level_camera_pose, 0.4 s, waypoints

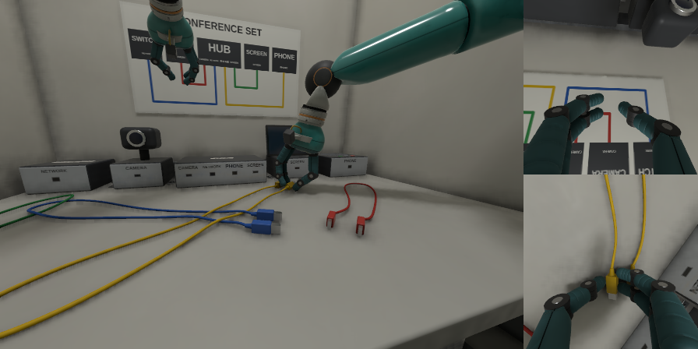R 75 112 428, -22 96 16, -76 -27 59, 15, tips 0 -16 145, 12 16 146, -12 16 146. L -229 -167 530, -27 55 79, -95 -3 -30, 20, tips 0 19 145, 12 -18 147, -12 -18 147. Base. Head -24 12. Camera 983, 0 21 98, 100 0 0
R519528357478596516424473559015t500500500i500500500m500500500 L443458383473555579405497470020t500500500i500500500m500500500 B500500500 E500500

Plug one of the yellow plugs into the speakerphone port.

R519529357498600501421498561013m500498500 Lt500500501 E501500
